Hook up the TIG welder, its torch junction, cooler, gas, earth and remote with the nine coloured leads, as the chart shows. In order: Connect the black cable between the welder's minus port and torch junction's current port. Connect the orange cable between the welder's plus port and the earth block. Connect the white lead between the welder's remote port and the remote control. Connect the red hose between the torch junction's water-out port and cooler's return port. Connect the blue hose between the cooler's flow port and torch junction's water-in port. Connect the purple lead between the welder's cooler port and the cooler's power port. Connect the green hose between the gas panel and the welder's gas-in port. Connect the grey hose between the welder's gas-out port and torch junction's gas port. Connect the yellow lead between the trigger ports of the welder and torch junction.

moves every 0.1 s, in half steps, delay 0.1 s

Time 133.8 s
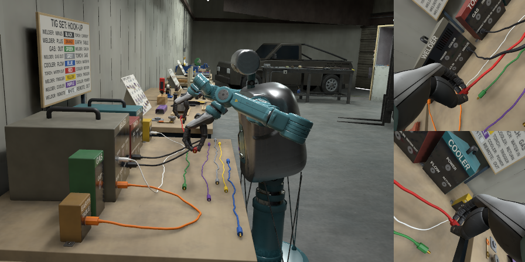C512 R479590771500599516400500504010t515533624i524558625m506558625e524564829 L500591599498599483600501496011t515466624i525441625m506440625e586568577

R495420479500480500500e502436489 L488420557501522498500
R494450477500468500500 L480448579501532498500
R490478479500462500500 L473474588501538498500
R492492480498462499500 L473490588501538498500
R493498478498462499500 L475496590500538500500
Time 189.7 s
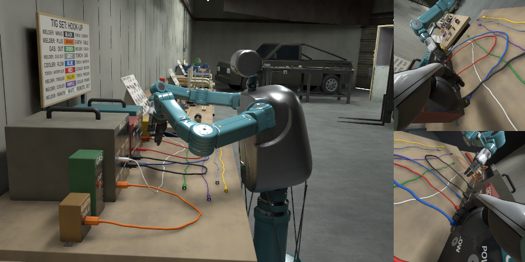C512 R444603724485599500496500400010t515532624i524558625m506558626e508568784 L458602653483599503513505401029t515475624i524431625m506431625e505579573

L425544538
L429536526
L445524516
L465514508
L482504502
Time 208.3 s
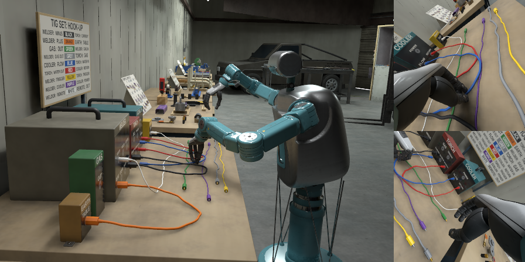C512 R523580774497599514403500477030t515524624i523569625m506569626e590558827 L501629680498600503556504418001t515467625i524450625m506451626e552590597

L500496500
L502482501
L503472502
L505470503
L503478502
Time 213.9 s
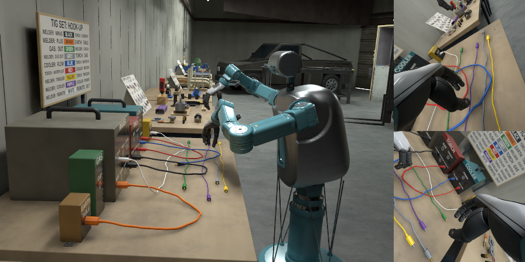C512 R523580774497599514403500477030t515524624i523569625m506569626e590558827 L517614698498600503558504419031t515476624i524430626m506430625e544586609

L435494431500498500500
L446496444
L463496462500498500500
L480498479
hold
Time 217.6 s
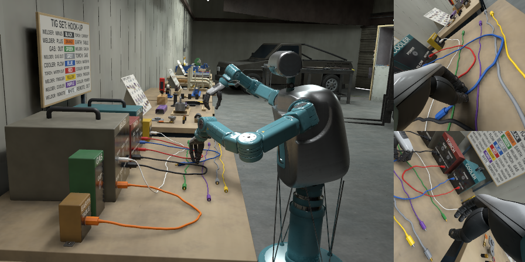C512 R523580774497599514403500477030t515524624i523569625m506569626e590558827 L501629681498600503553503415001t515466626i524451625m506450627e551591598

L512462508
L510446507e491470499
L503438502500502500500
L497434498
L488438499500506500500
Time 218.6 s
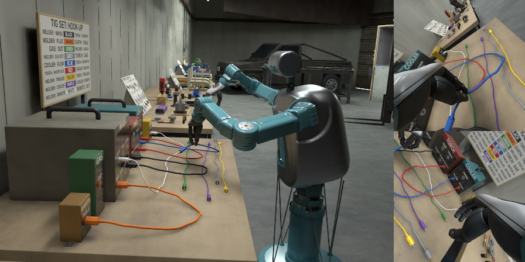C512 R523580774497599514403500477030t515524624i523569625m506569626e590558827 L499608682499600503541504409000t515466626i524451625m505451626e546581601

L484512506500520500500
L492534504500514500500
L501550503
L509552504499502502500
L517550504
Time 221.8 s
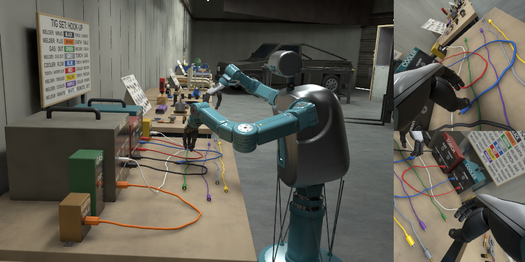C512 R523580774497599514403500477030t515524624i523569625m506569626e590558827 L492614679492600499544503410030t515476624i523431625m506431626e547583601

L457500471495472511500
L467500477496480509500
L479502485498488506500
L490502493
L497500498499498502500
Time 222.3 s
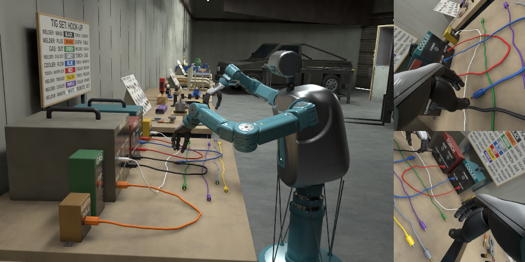C512 R523580774497599514403500477030t515524624i523569625m506569626e590558827 L482614672484599494561505421030t515476624i523431625m506431626e547582600

hold
hold
hold
L504510505500506500500
L506522509501512498500
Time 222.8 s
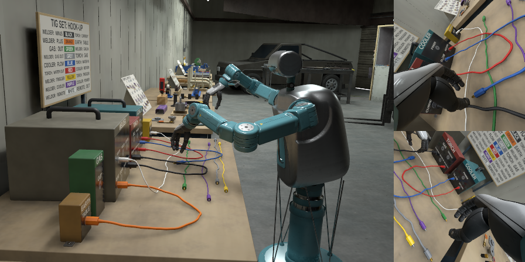C512 R523580774497599514403500477030t515524624i523569625m506569626e590558827 L481614672484598493562505422030t515476624i523431625m506431626e547582600

L510534514501520498500
L511542515500526500500
L511548515500524500500
L508546510500518500500
L504540505
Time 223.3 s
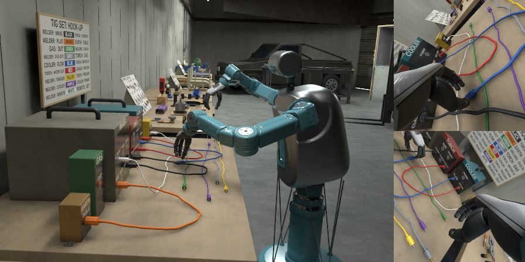C512 R523580774497599514403500477030t515524624i523569625m506569626e590558827 L484623675483599497547505412030t515476624i523431625m506431626e548587601

L502530501
L500516500
L500504500
Lt500499500
hold
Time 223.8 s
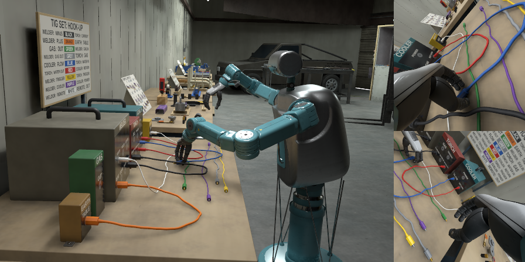C512 R523580774497599514403500477030t515524624i523569625m506569626e590558827 L484629676483599497544505410030t515476624i523431625m506431626e548590602

hold
Lt501496500i500505500m500505500
hold
Lt501495500i500505500m500506500
Lt500496500i500505500m500506500
Lt500496500i500505500m500506500
Lt500495500i500506500m500506500
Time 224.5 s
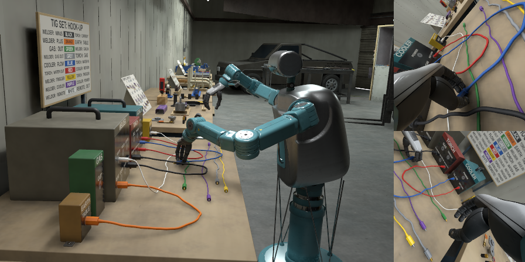C512 R523580774497599514403500477030t515524624i523569625m506569626e590558827 L484629676483599497544505410019t515472624i524438626m506439626e548590602

Lt501495500i500506500m500506500
Lt501500500i500506500m500501500
Lt501497499i500502499m500502499
Lt501490497i499504498m499505497
Lt502482495i499507497m499508496
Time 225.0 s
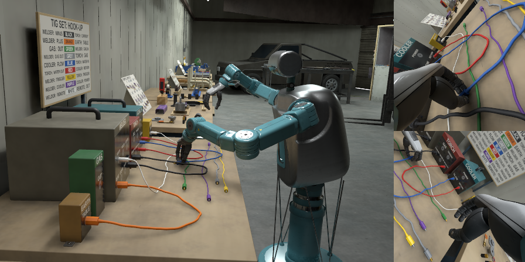C512 R523580774497599514403500477030t515524624i523569625m506569626e590558827 L484629676483599497544505410013t515471625i524443626m507443626e548590602

Lt502478493i498509496m499510495
L500496500
L500482500i498509496
L498470499e495480497
L498470499
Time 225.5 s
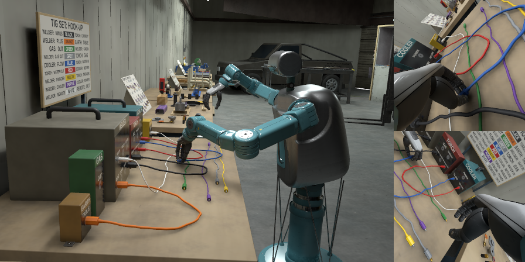C512 R523580774497599514403500477030t515524624i523569625m506569626e590558827 L484627676483599497544505410011t515469624i524443625m506443625e548589602

L500480500
L500490500
hold
hold
hold
L507488500
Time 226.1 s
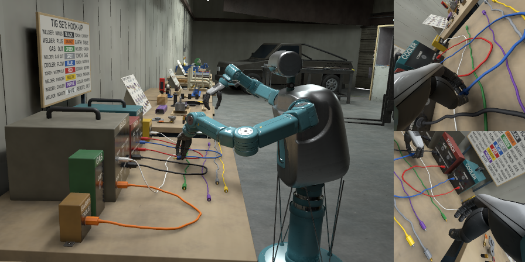C512 R523580774497599514403500477030t515524624i523569625m506569626e590558827 L484623676483599497544505410011t515469624i524443625m506443625e548586601

L517474500
L527456499
L537442499
L544428499
L550422498
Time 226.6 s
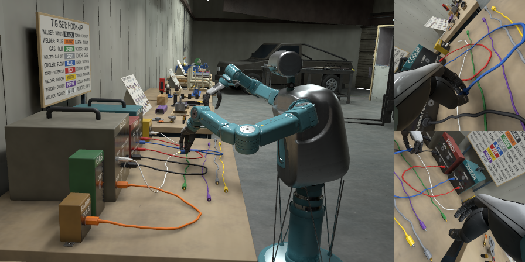C512 R523580774497599514403500477030t515524624i523569625m506569626e590558827 L489615675483598497544505410011t515469624i524443625m506443625e548583598

L553420497
L550422498
L544430499e501460488
L537440499
L528456498
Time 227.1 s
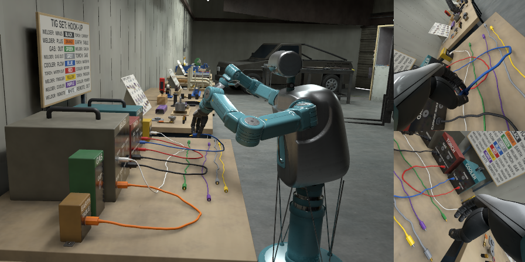C512 R523580774497599514403500477030t515524624i523569625m506569626e590558827 L503595675483598497544505410011t515469624i524443625m506443625e549574594

L517472500
L508488498
hold
L500500500500502500500
hold
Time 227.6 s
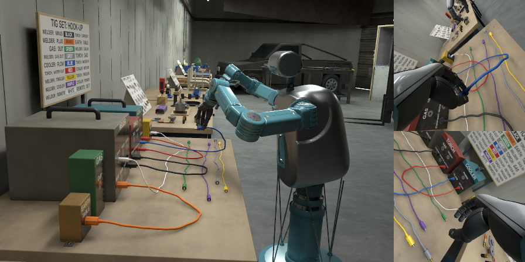C512 R523580774497599514403500477030t515524624i523569625m506569626e590558827 L507588675483599497544505410011t515469624i524443625m506443625e549570593

hold
B504501500
B515503500
B529505499
B542508499
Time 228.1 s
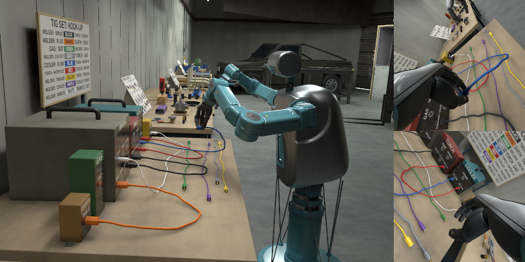C512 R521580774496599514403500477030t515524624i523569625m506569626e587558827 L505587674483598497543505410011t515469624i524443625m506443625e547570593

B551510499
B555510499
B553509499
B547508499
B537507500
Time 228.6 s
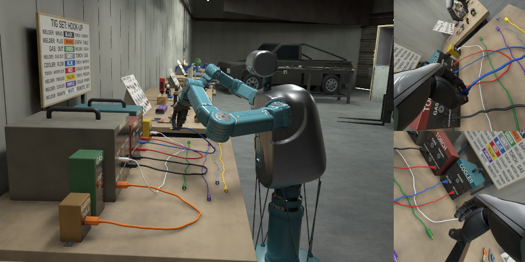C512 R492580770497599514403500477030t515524624i523569625m506569626e560558823 L476588671483599497543505410011t515469624i524443625m506443625e519570589

B524505500
hold
hold
hold
hold
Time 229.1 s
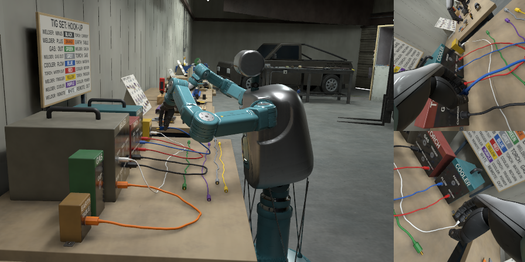C512 R481580769497599514403500477030t515524624i523569625m506569626e549558822 L465588669483599497542505410011t515469624i524443625m506443625e507570588

hold
hold
hold
hold
L498500503500506500500
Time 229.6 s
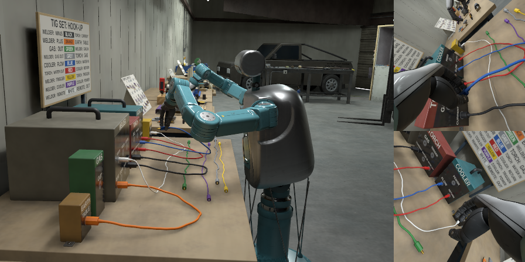C512 R482580769497599514403500477030t515524624i523569625m506569626e549558822 L465588669483599497542505410011t515469624i524443625m506443625e508570588

L495500507498512499500
L494500513498520499500
L491500516498528499500t501480493
L488500518497534498500
L482506519497536498500
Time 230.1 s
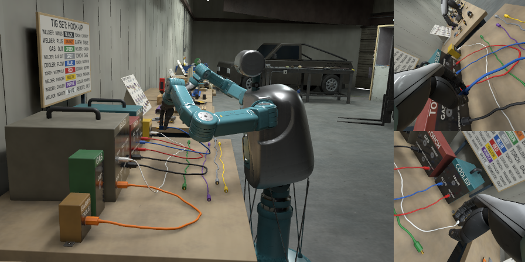C512 R482580769497599514403500477030t515524624i523569625m506569626e549558822 L464588672483599499529504404011t514469624i524443625m506443625e506571590

L468526519496534499500
L454548517496532499500
L448560513498524499500
L448560508500516500500
L461548504499508502500
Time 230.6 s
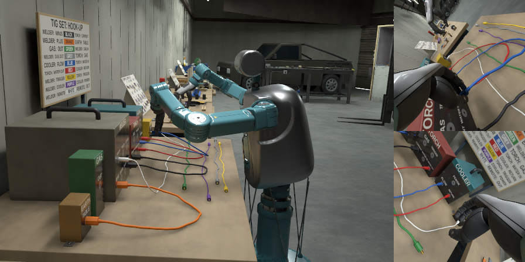C512 R482580769497599514403500477030t515524624i523569625m506569626e549558822 L455597676485599500500501400010t514469624i524443625m506443625e501575601

L476530503499504502500
L489514502
hold
L500500500
hold
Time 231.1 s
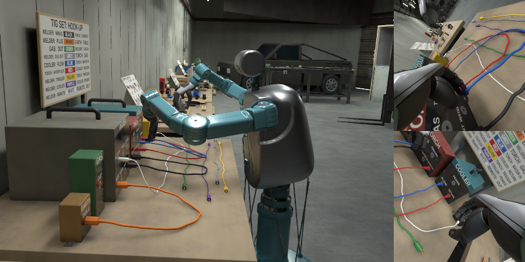C512 R482580769497599514403500477030t515524624i523569625m506569626e549558822 L449604677485599501496500400010t514469624i524443625m506443625e499578605

hold
hold
hold
L503498499
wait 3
L497514501
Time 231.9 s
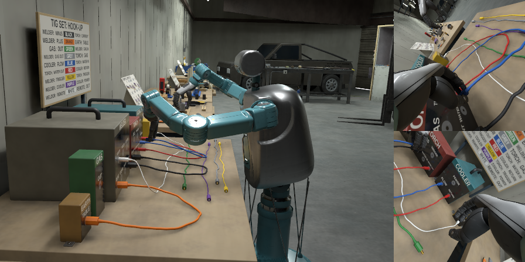C512 R482580769497599514403500477030t515524624i523569625m506569626e549558822 L449604677484599501496500400010t514469624i524443625m506443625e499578604

L492530502
L488550504
L485560504
L482558505e500518510
L481548504
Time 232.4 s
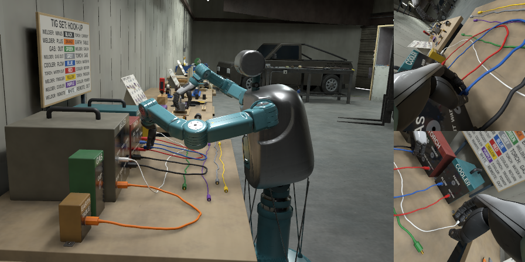C512 R482580769497599514403500477030t515524624i523569625m506569626e549558822 L446615678485599501496500400010t514469624i524443625m506443625e500582606

L480528501
L482512502
L484502501
L487500501
L493500500
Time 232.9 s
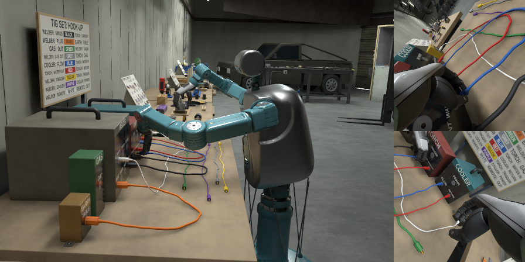C512 R482580769497599514403500477030t515524624i523569625m506569626e549558822 L441620678485599501496500400010t514469624i524443625m506443625e499584610

hold
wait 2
L496500499
L493500500
L494498501
hold
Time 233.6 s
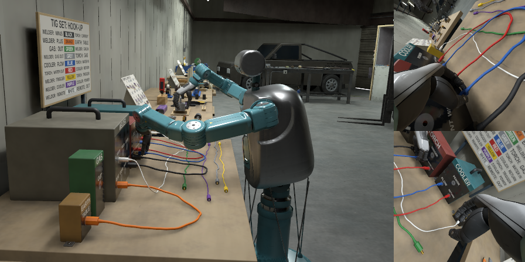C512 R482580769497599514403500477030t515524624i523569625m506569626e549558822 L440620678484599501496500400010t514469624i524443625m506443625e498583611

hold
hold
Lt501474490i497513495m500512494
Lt502473489i497514495
L494500498
L489502498
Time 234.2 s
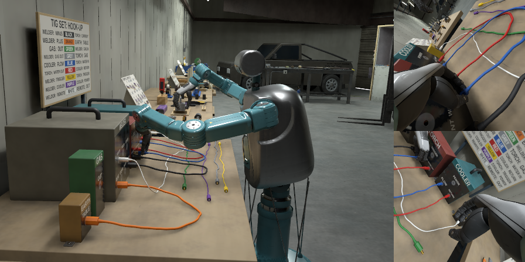C512 R482580769497599514403500477030t515524624i523569625m506569626e549558822 L440620678485599501496500400010t515468624i523443625m508443625e498583611

L487500498499500502500
L485500497
L487500498501500503500
L484500499
L482502498499498504500
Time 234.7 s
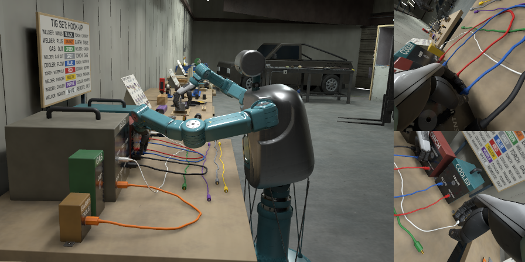C512 R482580769497599514403500477030t515524624i523569625m506569626e549558822 L438620678484599501496500400010t516468624i524443626m508443625e498583613

L480502498t502474490i497514494m497514493
hold
L484500499500500500500
hold
L487500498
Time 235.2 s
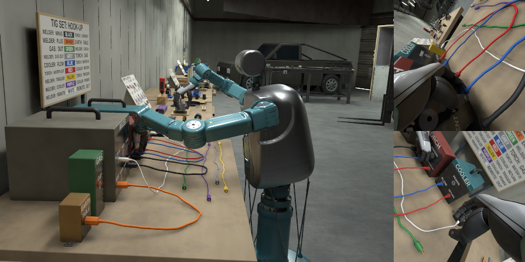C512 R482580769497599514403500477030t515524624i523569625m506569626e549558822 L437620678480598501497500400010t517468624i524443626m507443625e498583612

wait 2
L494498498498502492500
L498498499498502489500
L503498499
L504498501
L506498502
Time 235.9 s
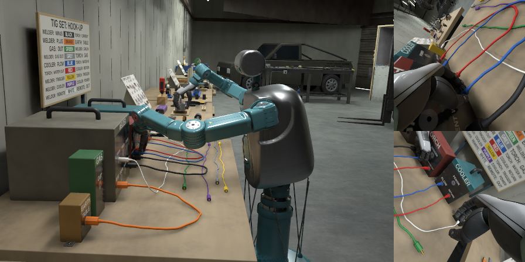C512 R482580769497599514403500477030t515524624i523569625m506569626e549558822 L437620678482598501498500400010t515468624i523443626m507443625e498583612

L507498500
hold
Lt505473489
hold
hold
R497504515497504501500t500502500i500499500m500498499 Lt502486496i499507498m499507497
